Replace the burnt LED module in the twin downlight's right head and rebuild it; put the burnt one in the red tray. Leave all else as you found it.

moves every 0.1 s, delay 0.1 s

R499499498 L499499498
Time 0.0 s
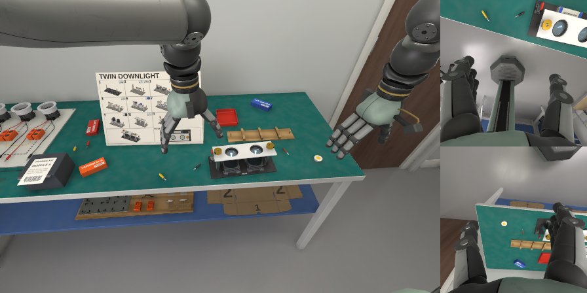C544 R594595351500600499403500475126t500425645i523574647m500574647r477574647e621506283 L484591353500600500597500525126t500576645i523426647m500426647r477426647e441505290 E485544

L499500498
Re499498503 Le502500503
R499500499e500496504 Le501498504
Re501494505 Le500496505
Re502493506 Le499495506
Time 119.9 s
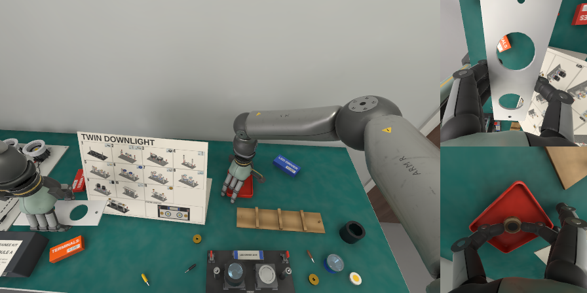C548 R521676359500600500436500423025t500476629i523578645m500519630r477578645e569563319 L393640313500600500500500600047t500537644i523472645m500472646r477472646e359547252 E500548

R501501498
Rt500505498m500495499r500499500
hold
Rt500503498m500496499
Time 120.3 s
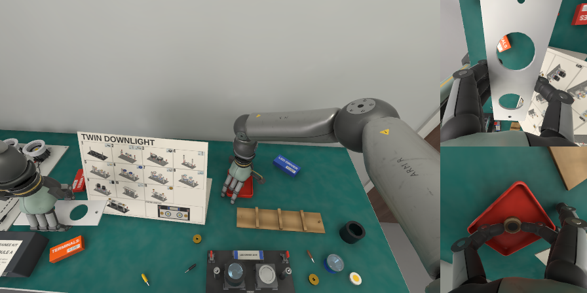C548 R521678359500600500436500423025t500476629i523578645m500519631r477578645e568564319 L393640313500600500500500600047t500537644i523472645m500472646r477472646e359547252 E500548

Rt500501500m500498499
Rt500499500m500500499
Rt500498500
Rt500498500m500501499
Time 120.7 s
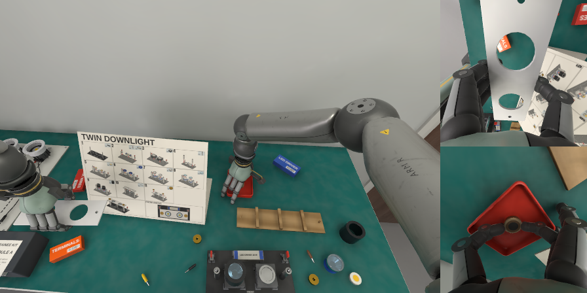C548 R521678358500600500436500423025t500476629i523578645m500519631r477578645e568564319 L393640313500600500500500600047t500537644i523472645m500472646r477472646e359546252 E500548

Rt500498500m500502500
Rt500496500m500504500
Rm500504500
hold
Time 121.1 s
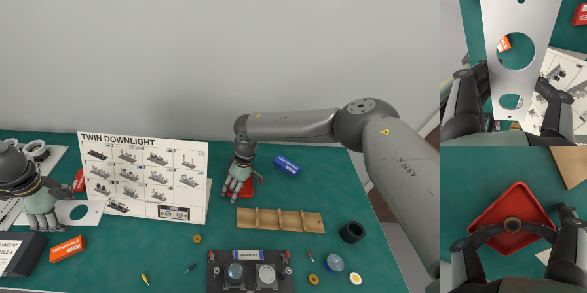C548 R521678358500600500436500423031t500473629i523578645m500522631r477578645e568564319 L393640313500600500500500600047t500537644i523472645m500472646r477472646e359546252 E500548

Rt500499500r500500501 Li500504500r500504500
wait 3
R501499499r500501499
R501498499r500500499
R501492499r500501499
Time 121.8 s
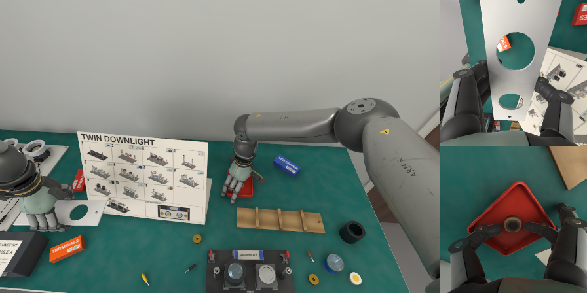C548 R521678358500600500436500423034t500472628i523578645m500524630r477578645e568563319 L393640313500600500500500600047t500537644i523471646m500472646r477471646e359546252 E500548

R501484499i500503499m500501500r500503498
R501474499i500512494r500512493
R501465499t500501500i500514492m500501500r500517490
R502455498i500514492m500501500r500516490
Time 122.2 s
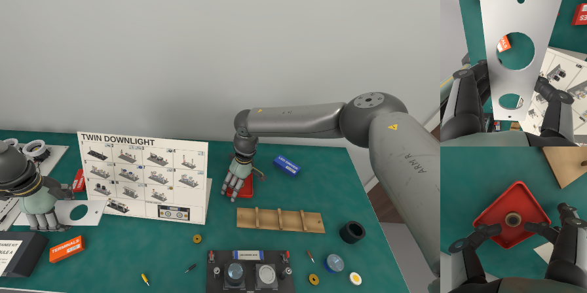C548 R521671358500600500436500423035t500472629i523582643m500524631r477582643e571559319 L393640313500600500500500600047t500537644i523472646m500472646r477471646e359546252 E500548

R505449496t500499500i500513491m500502500r500512491
R513452491500500501500t500497500i500510492m500504500r500507494e522467496
R523460486r500505496e530472492
R535473480i500504496
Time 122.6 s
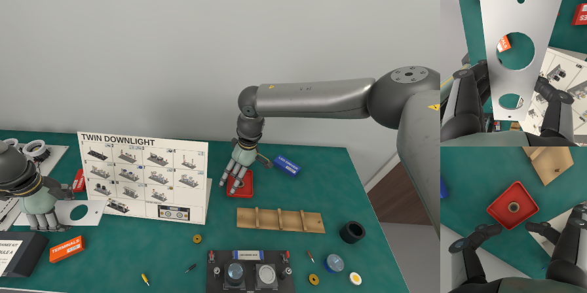C548 R523652357500600501436500423037t500471628i523599633m500527631r477599631e579547318 L393641313500600500500500600047t500537644i523472646m500472646r477471646e359547252 E500548

R543484474
R548491472
R549498471
R548499471e543496476
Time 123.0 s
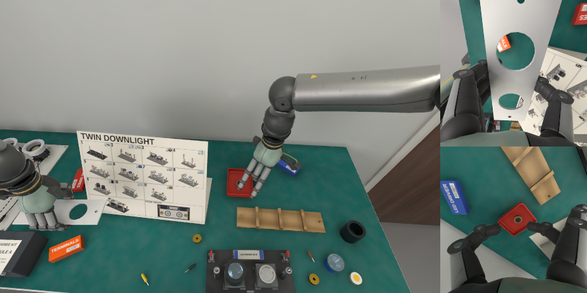C548 R540643347500600501436500423041t500470628i523598633m500529631r477603629e598540311 L393639313500600500500500600047t500537644i523471646m500472646r477471646e358546252 E500548

R548499471
R548499471
R548499471
R543498474
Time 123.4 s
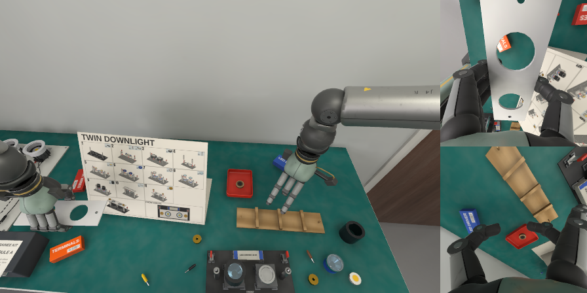C548 R561643335500600501436500423041t500470628i523598633m500529631r477602629e617540299 L392641313500600500500500600047t500537644i523472646m500472646r477471646e358547252 E500548

R538499477
R528499483
R518499489e509498487
R509500495e503496495
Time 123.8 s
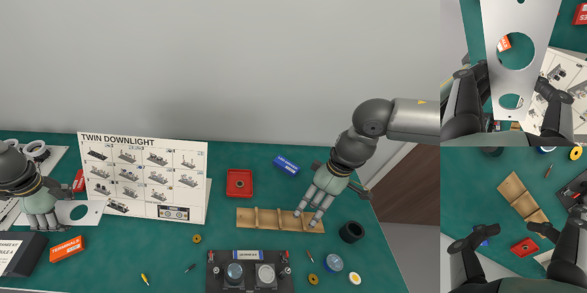C548 R576643326499600501436500423041t500470628i523598633m500529631r477602629e630541285 L392640313500600500500500600047t500537644i523472646m500472646r477471646e358547253 E500548

Re500500500
hold
hold
hold
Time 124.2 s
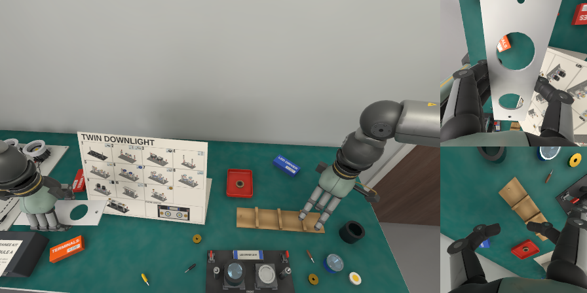C548 R579643325500600500436500423041t500470628i523598633m500529631r477602629e631541283 L392640313500600500500500600047t500537644i523472646m500472646r477471646e358546253 E500548

B493497500
B481491500
B468484500
B457479500
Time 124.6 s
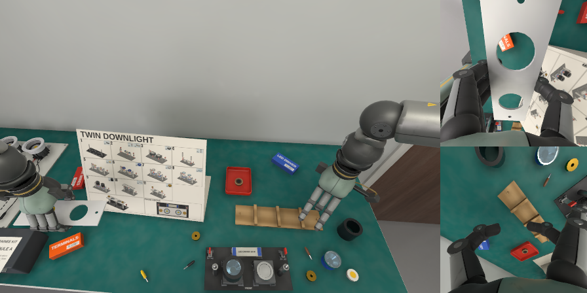C548 R579643324500600500436500423041t500469628i523598633m500529631r477602629e632540282 L393641312500600499500501600047t500537644i523472646m500472646r477471646e359546251 E500548

B450475500
R502499497500500500500 B446473500
B447474500
B451476500
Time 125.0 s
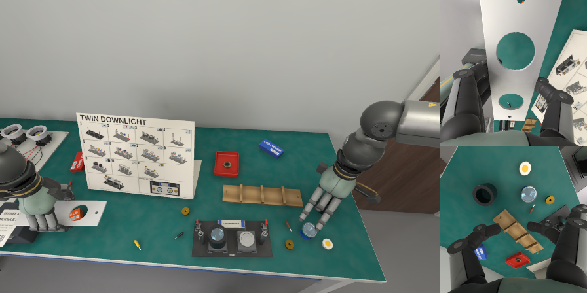C548 R578643325500600500436500423041t500469628i523598633m500529631r477602629e630541287 L392640313500600500500500600047t500537644i523472646m500472646r477471646e356547256 E500548

B459480500
B468484500
B481491500
hold
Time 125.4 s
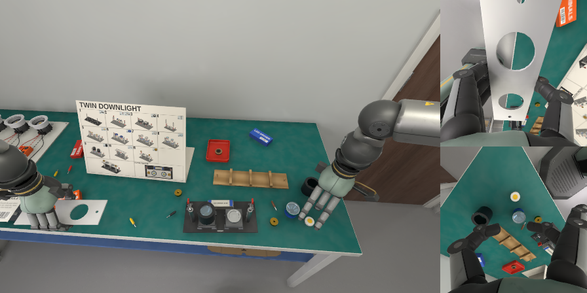C548 R578643326500600500436500423041t500469628i523598633m500529631r477602629e630541287 L392640314500600500500500600047t500537644i523472646m500472646r477471646e357547256 E500548

hold
hold
hold
hold
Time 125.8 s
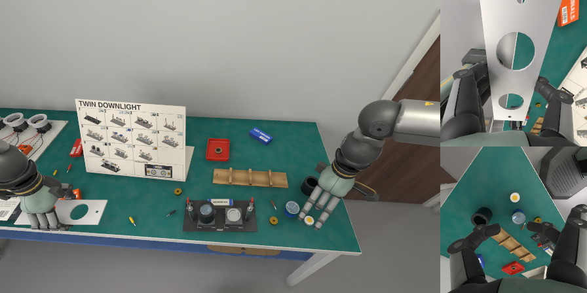C548 R579643325500600499436500423041t500469628i523598633m500529631r477602629e631541283 L392641313500600499500501600047t500537644i523472646m500472646r477471646e359546252 E500548

hold
hold
hold
hold
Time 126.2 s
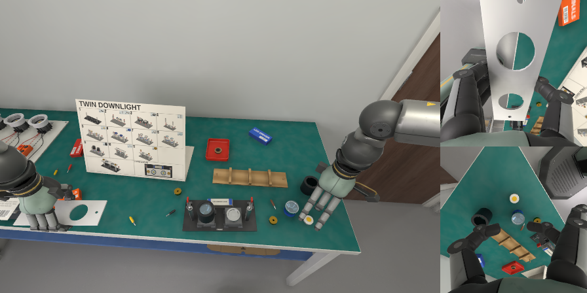C548 R578643325500600500436500423041t500470628i523598633m500529631r477602629e631541284 L392640313500600500500500600047t500537644i523472646m500472646r477471646e358547253 E500548

hold
R501505498
R501512498
R501522498
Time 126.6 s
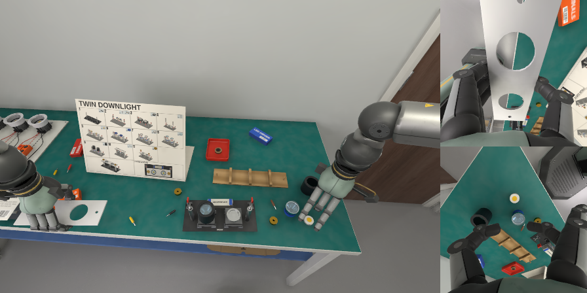C548 R579645325500600500436500423041t500469628i523598633m500529631r477602629e631541284 L392640313500600500500500600047t500537644i523472646m500472646r477471646e358546252 E500548

R501529498
R502537498
R502541499e496524508
R501538498e495525506
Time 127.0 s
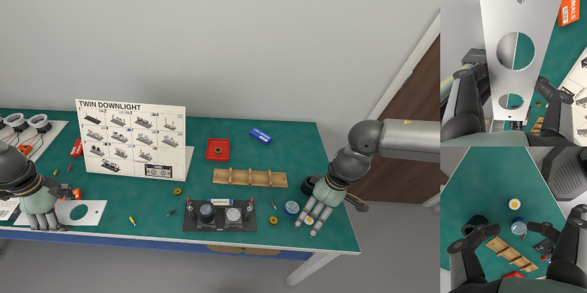C548 R579658325500600499436500423041t500469628i523598633m500529631r477602629e630547286 L392640313500600500500500600047t500537644i523472646m500472646r477471646e358547253 E500548

R501531498
R501521498
R501514498
R501507499
